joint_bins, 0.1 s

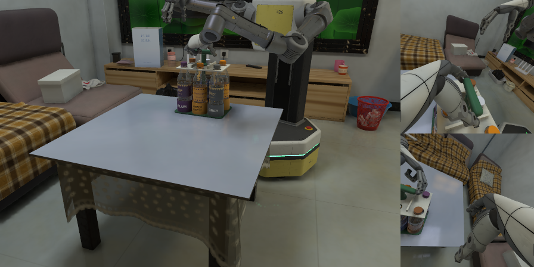R joints 60 87 -28 137 81 -90 67, 527 -319 902, 0 0 -100, 100 -4 0, 99, tips 9 -6 134, 25 109 135, 7 108 135, -11 109 131. L joints 69 22 -34 73 111 -86 6, 609 -72 779, -72 -26 -64, -34 94 0, 94, tips 10 5 134, 26 -106 135, 7 -106 135, -11 -46 60. Torso joints 423. Base. Camera 1716 892 1022, -68 -61 -40, -66 75 0

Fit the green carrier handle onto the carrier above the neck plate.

128 128 128 128 128 128 128 244 128 128 128 128 128 128 128 128 128 128 128 128 127 129 128 130 128 128 129 195 128 128 128 128 128 128 128 128 128 128 128 128 128 128 128 128
